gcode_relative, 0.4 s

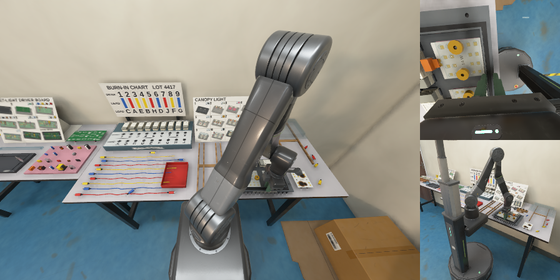R 236 -287 54, -4 0 -100, -100 0 4, 14. Base. Head 0 45. Camera -88 -2 709, 71 0 -71, 0 -100 0

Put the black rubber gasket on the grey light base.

G91 G1 X0.7 Y-1.5 Z21.8 A-2.5 B-2.5 C0.0 S47.0
